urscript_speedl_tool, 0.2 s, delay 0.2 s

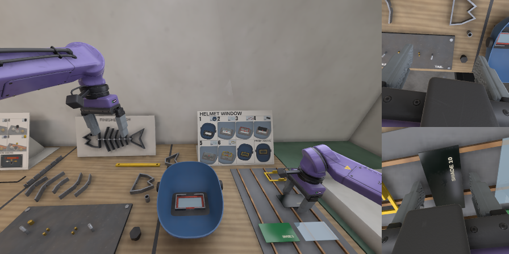R 412 492 312, 0 100 0, 4 0 -100, 70. L -276 218 375, 0 100 0, 99 0 -11, 94. Base. Camera 512, 0 47 88, 100 0 0

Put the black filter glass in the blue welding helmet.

speedl(in_tool([0.000, 0.000, 0.000, 0.00, 0.00, 0.00]), a=5) # right
rq_move(135) # right
speedl(in_tool([0.000, 0.000, 0.000, 0.00, 0.00, 0.00]), a=5) # left
rq_move(0) # left
set_base([0.000, 0.000, 0.00])
